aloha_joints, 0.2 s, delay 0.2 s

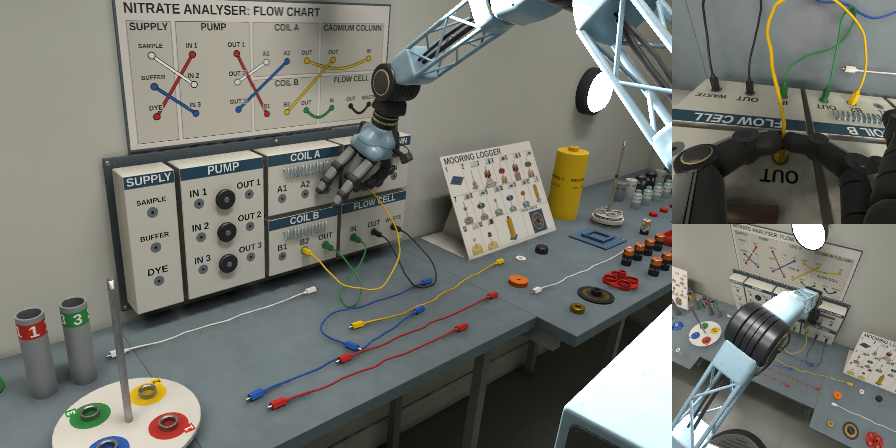R joints 28 47 17 77 -12 40 -97, 901 -246 237, 30 -2 -95, 5 100 0, 0, tips 0 -14 157, 30 114 165, 0 8 160, -30 114 165. Torso joints 522. Base. Camera 13 701 652, 67 -65 -37, -68 -73 3
[0.482, 0.823, 0.291, 1.350, -0.212, 0.706, -1.694, 0.00, 0.000, -0.014, 0.157, 0.030, 0.114, 0.165, 0.000, 0.008, 0.160, -0.030, 0.114, 0.165, 0.522, 0.000, 0.000, 0.000]

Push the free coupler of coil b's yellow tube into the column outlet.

[0.487, 0.813, 0.299, 1.364, -0.213, 0.686, -1.703, 0.00, 0.000, -0.005, 0.152, 0.030, 0.111, 0.167, 0.000, -0.007, 0.151, -0.030, 0.112, 0.166, 0.522, 0.001, 0.000, 0.001]
